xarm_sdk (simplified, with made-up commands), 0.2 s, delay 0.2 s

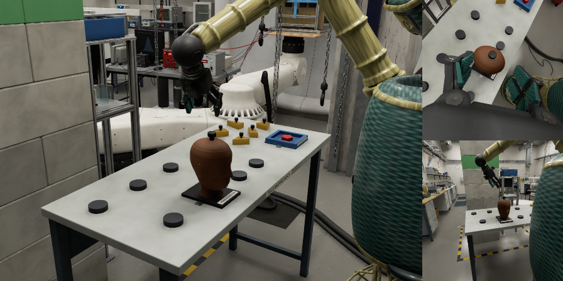R 660 -5 350, 2 -59 -81, -100 -3 0, 80. Base. Camera 228 1158 686, 31 -89 -34, -94 -33 1
arm.set_servo_cartesian([659.9, -4.9, 349.6, 179.9, -35.9, -88.2])
arm.set_gripper_position(609)
base.move(0.0, 0.0, 0.0)

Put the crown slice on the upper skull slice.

finish()
